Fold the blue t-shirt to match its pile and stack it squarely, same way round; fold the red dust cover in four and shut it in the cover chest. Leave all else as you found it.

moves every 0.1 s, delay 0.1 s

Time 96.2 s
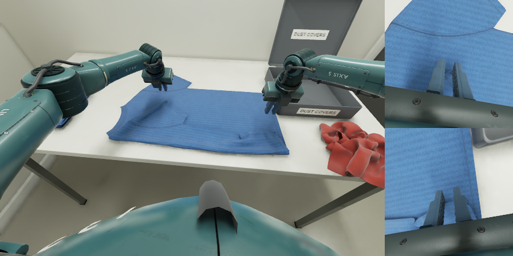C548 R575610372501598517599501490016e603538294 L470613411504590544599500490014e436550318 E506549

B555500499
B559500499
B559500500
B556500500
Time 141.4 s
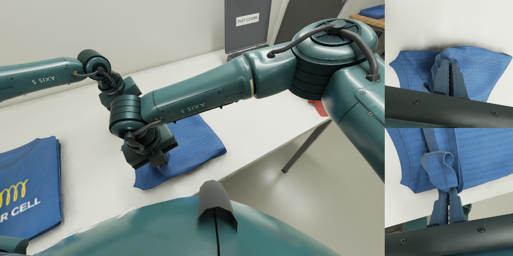C549 R480606313512598517586481547004e546529308 L453606362525595520583469546003e389542297 E506549

R491515495500500497500 L492515495503500495500
R492515495500500497500 L492515496503500495500
R493515495501500496500 L493515496503500495500
R493514496501500496500e485513496 L493515496503500495500
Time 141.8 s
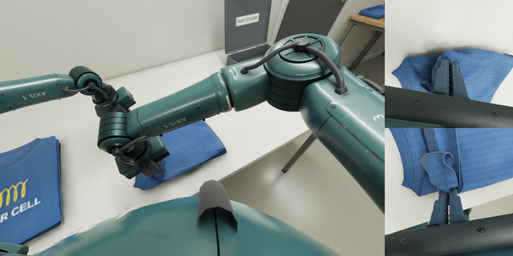C549 R476613311517597518585476547004e538533306 L449613360532592524581460544003e384546292 E506549

R494513497501500497500e489517497 L494513497502500496500e496503494
R495511497501500498500e492515497 L495510498502500497500
R496507498e495513498 L496507499502499497500
R497505498501500499500e496511498 L498506499
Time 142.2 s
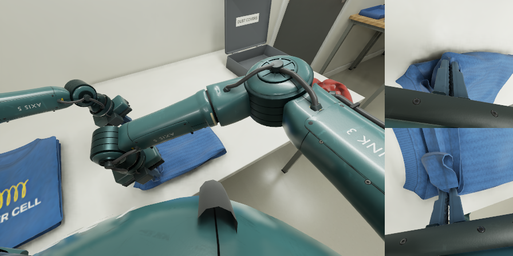C549 R474618310521596520584472547004e532540305 L447618359537589527578454543003e382548288 E506549

hold
L500500500
hold
R500500500
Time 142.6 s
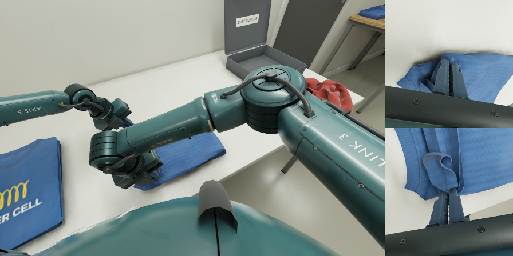C549 R473620310522595521584471546004e531543304 L446620358538588527577453543003e381548287 E506549

hold
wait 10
R500501500499500500520 L500501500500500500521
R499501500499501501500e502509500 L499502499
R498502501499501501500e504512500 L499502497500501500500
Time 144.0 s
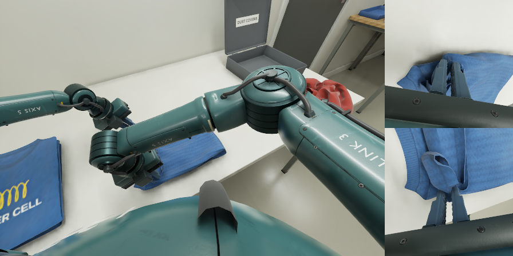C549 R473620310522596520584471547015e532543304 L446620358538588527577453543013e381548287 E506549

R499502501499500501500e503511500 L499502497
R499501501499500501500e504504501 L500502498
R498501500499500502500e503501501 L499501498500500501500
R496501499499500502500 L496500497499500502500
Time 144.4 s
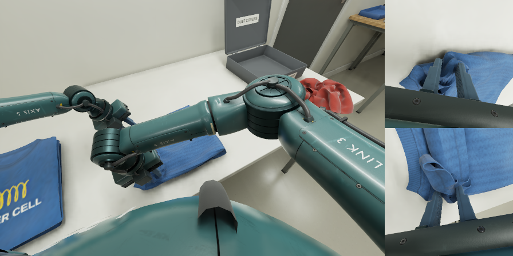C549 R473620310520596518585474546024e533546304 L446620357538588527578454542024e381548287 E506549

R494500498499500503500 L494500496499500503500
R491500496497500505500 L490501494498500504500
R488500494496500506500 L487500492497500505500
R487500494496500507500 L486499491496500506500
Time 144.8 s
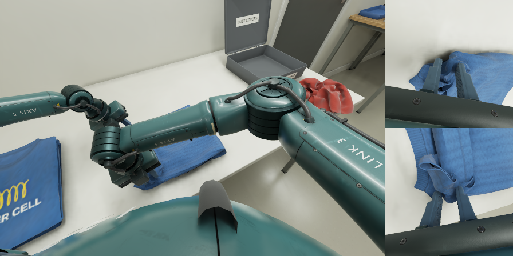C549 R469621308513598514586482547024e534548304 L442621355532591524580460544024e380547285 E506549

R487500494496500508500 L486499491496500507500
R489499495495500509500 L488500492496500507500
R492499496495500509500 L491499494496500507500
R496495499496500508500 L494496496496500508500
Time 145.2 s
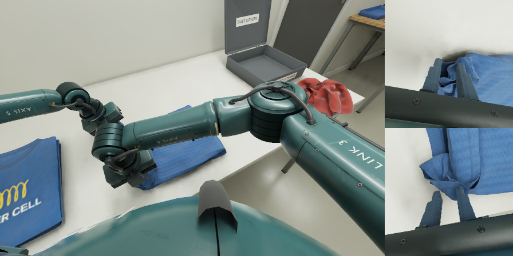C549 R464620306502600508587494548024e536550305 L437620351524595519584470546024e379546284 E506549

R499489500496500507500 L496491497496500508500
R500483500497500506500 L498486497496500507500
R501479501498500504500 L499482497496500507500
R504480502499500502500 L501482498496500506500
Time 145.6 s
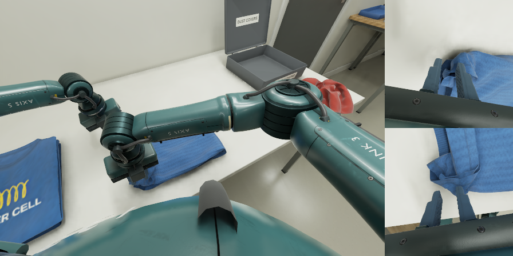C549 R463615306492600503587505548024e541549306 L435616350513598514586482547024e380544287 E506549

R506483502 L503484500497500505500
R510485503 L506485501498500504500
R513486504 L509486501498500504500
R517487506 L511486503497500504500
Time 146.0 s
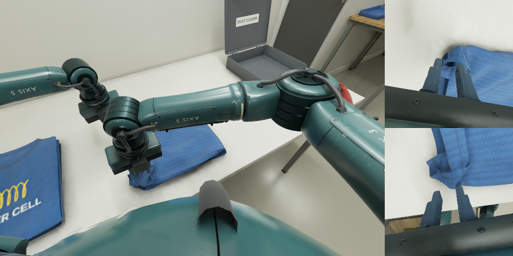C549 R468606307491600503587507548024e548545308 L438608350505599509588492548024e384541291 E506549

R520488506 L513487504497500504500e512491515
R521491507 L513488504498500504500
R520493507 L513489505499500503500
R515495505 L510493504499499502500
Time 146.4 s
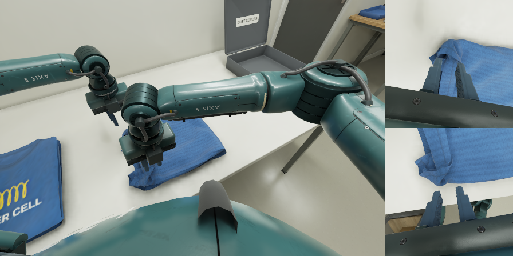C549 R475603310491600503587507548024e554543309 L442603351500600506588498548024e388539296 E506549

R510497503 L507495502
R505499501 L504497501500500501500
hold
hold
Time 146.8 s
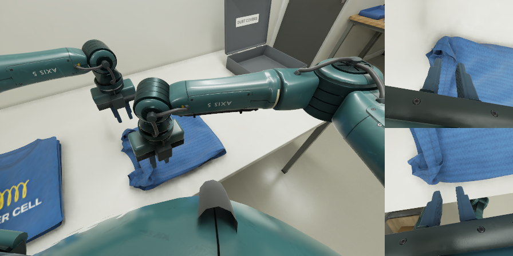C549 R479601311491600503587507548024e559542309 L445601352498600505588500548024e391538299 E506549

R500500501
R501500500500502500540 L500500500500500500540
R502499500499508500540 L500500501499500500540
R504499500498514499540 L500500502499500500540
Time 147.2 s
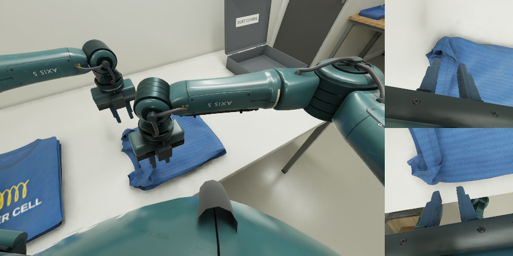C549 R480601311491600503589507546031e559542309 L445601352497600505588500548034e391538299 E506549

R505499500497516499540 L500500504500500500540
R505499500497517499540 L500500504500500499540
R505499500498517499540 L501499505500500499540
R505499501498517499540 L501499506500500500540
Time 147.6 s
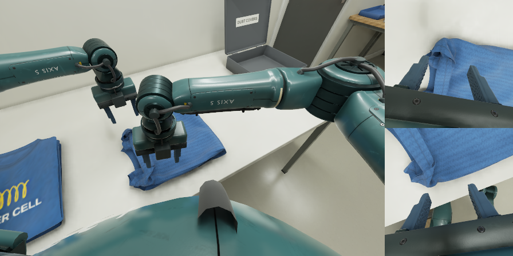C549 R482601311493600501597507522067e560542309 L445601354498600504588499548070e392538300 E506549

R505500501498516500538 L501499508499500500536
R504500501497517500500 L501499509
R504499501497517499500 L502500509
R504499501498517499500 L503500509499500500500
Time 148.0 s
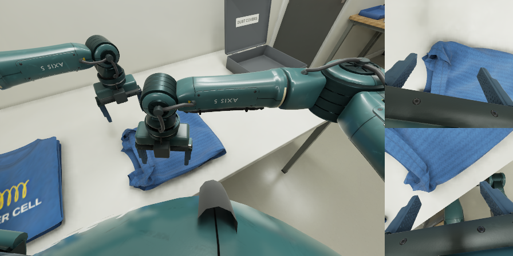C549 R484600311493600499600507496103e562542309 L446601357498600503587500548106e394538302 E506549

R504500501498516499500 L504499510
R504500501498516499500 L504499510
R504500501498517499500 L504500509499500499500
R504500501497517499500 L505500509
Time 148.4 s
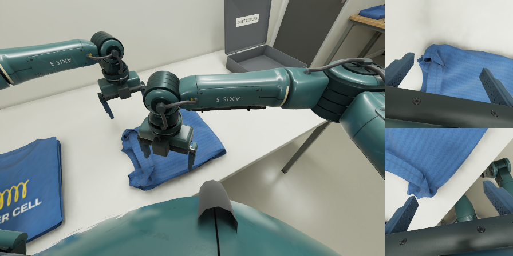C549 R485600312494600498596505471110e563542309 L447601361499600502587500548110e397538305 E506549

R504500502497517499500 L506500509
R504500502498517499500 L506500508
R504500502498517500500 L507500508499500500500
R504500502498516500500 L507500507
